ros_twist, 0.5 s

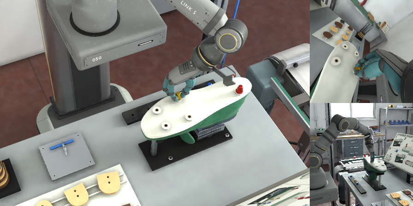R 467 61 199, 0 0 -100, -31 -95 0, 7, tips 13 29 105, 21 47 105, 5 50 106. Base. Camera 1105 -370 1223, -51 29 -81, 44 90 5

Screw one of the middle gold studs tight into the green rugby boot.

twist: {linear: {x: 0.000, y: 0.001, z: 0.001}, angular: {x: 0.00, y: 0.00, z: 1.19}}
gripper: {position: 0.015}
thumb: {thumb_x: -0.002, thumb_y: -0.026, thumb_z: 0.005}
index: {index_x: 0.003, index_y: 0.017, index_z: 0.003}
middle: {middle_x: 0.001, middle_y: 0.021, middle_z: 0.005}
cmd_vel: {linear: {x: 0.000, y: 0.000}, angular: {z: 0.000}}
